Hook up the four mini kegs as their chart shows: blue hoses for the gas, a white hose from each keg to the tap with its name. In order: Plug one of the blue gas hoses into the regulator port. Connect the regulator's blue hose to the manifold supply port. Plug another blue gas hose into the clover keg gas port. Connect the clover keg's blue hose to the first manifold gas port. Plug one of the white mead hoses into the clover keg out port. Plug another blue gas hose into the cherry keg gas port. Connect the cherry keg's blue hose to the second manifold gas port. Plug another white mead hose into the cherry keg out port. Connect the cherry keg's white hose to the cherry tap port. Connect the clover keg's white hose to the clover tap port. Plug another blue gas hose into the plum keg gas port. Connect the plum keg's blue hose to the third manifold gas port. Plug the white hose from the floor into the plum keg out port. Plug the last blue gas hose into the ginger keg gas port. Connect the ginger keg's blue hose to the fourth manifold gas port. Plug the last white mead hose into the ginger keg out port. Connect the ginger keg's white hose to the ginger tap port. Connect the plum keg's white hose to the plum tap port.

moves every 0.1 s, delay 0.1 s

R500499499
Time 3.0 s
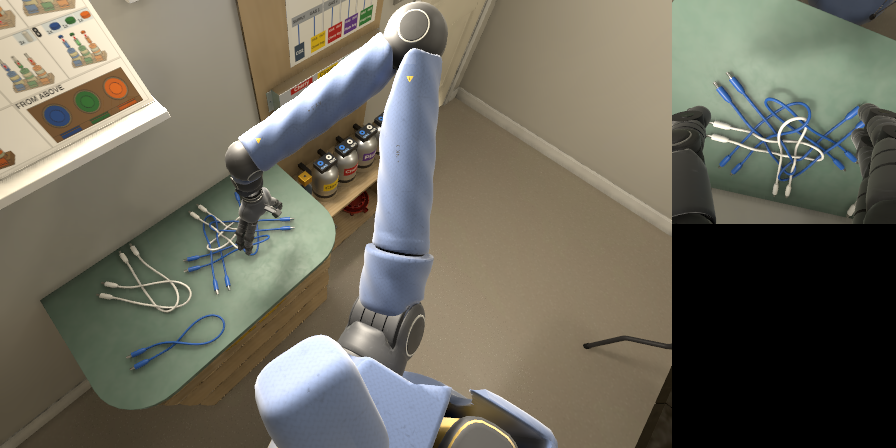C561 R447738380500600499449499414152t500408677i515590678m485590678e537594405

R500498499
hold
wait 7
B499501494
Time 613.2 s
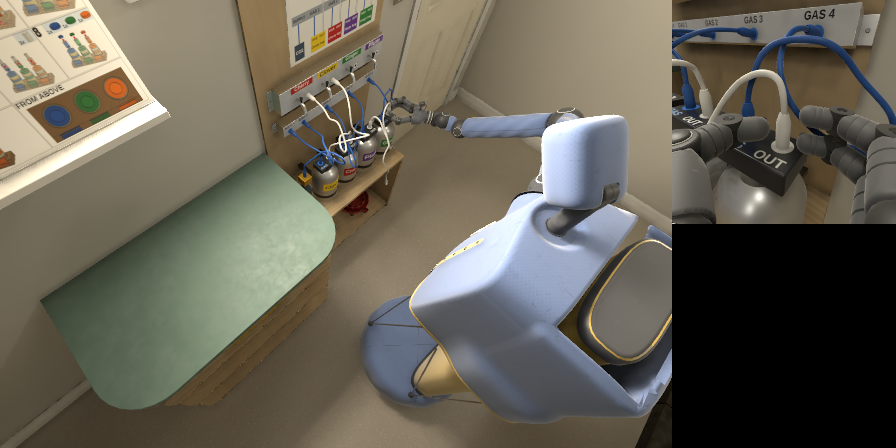C561 R576787573403500525525500597027t500474658i515524660m485524660e725719486

R548483494502498496500
R557481493503497494500t500499500
R562479494506497492500
R560484488512496489500
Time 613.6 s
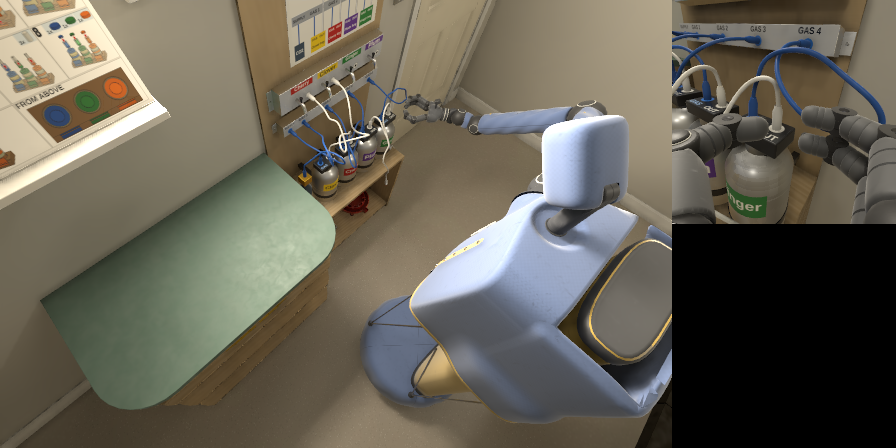C561 R595782571403505523523496597030t500473658i515526660m485526660e736706482

R554491483518495486500
R545502474527494482500
R538510467534494478500
R532515463536492477500
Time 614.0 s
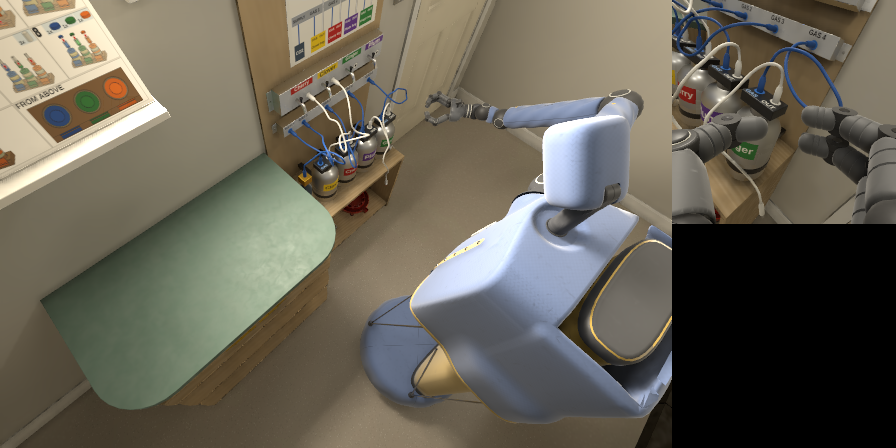C561 R618779565404517521514467593030t500473658i515526660m485526660e749688475

R529517462536490476500
R525519465536488476500
R522520466536487476500
R514524469535485477500
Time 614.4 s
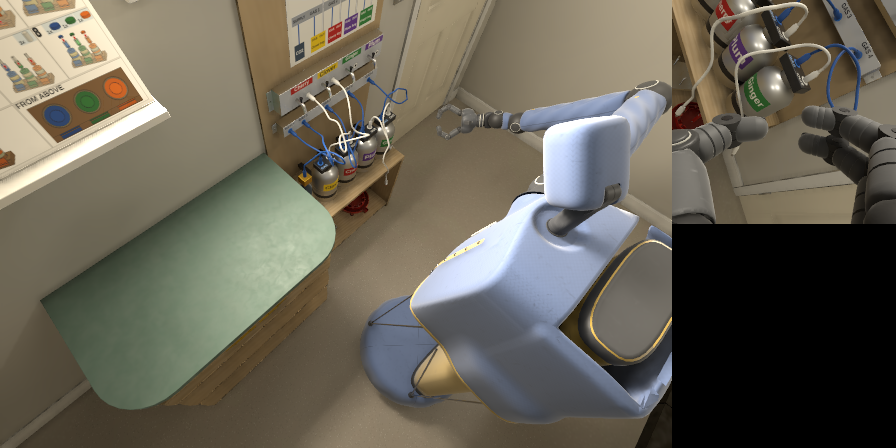C561 R632788549411537525482420557030t500473658i515526660m485526660e757671467

R506530472535482478500
R498535476535480479500
R491539479534478480500
R487541481533477480500
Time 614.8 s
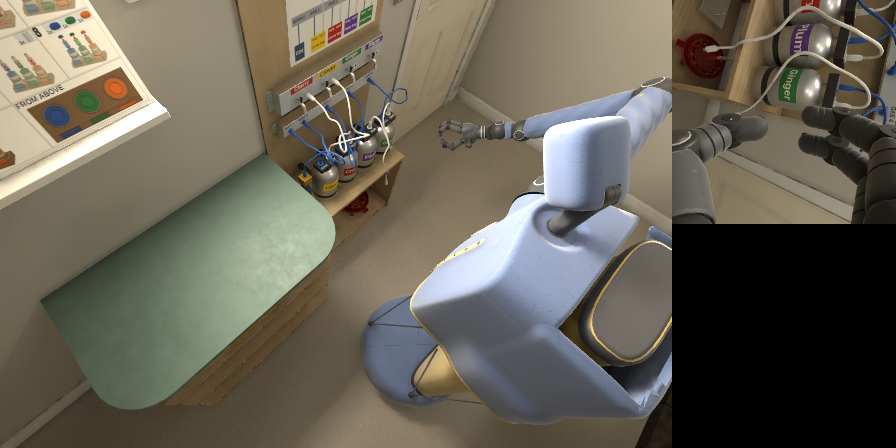C561 R634802538417549526450414503030t500473658i515526660m485526660e757673468

R485542481533475480500
R485542481533474480500
R485542481533473480500
R485542481532472481500
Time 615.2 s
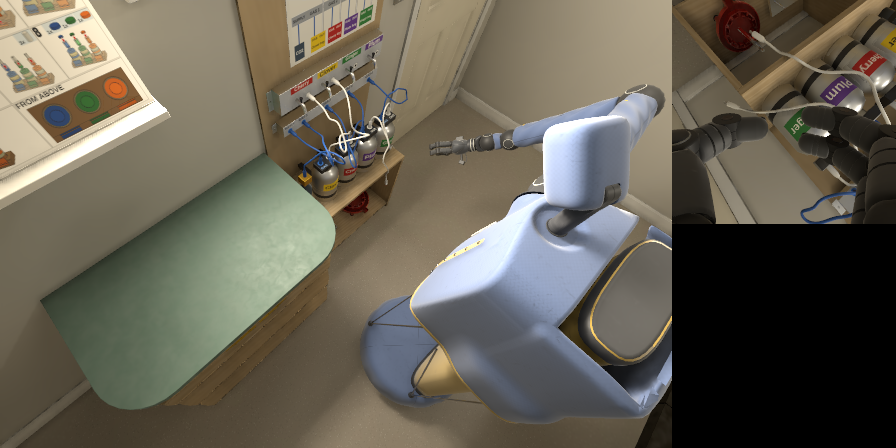C561 R628821531422558524440442446030t500473658i515526660m485526660e753685472

R486541481531472482500
R487539483529473482500e486528510
R489531486523478485500
R491521490516484489500
